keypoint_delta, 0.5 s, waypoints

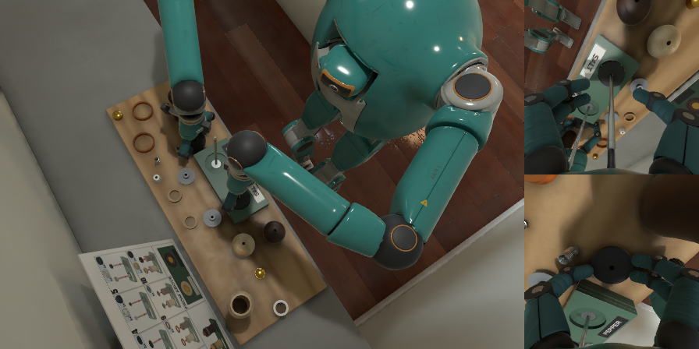R -89 994 451, 0 100 0, 39 0 92, 47, tips 0 -32 131, 12 33 133, -12 31 131. L 30 897 287, -1 100 0, -46 0 -89, 57, tips 0 38 136, 12 -36 137, -12 -37 137. Base. Camera 1010, 8 94 34, 100 -9 0

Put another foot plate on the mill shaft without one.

R500439499498499519503499481t500505497i500495498m500496498 L537472449466500531482491532t500500500i500500500m500501500
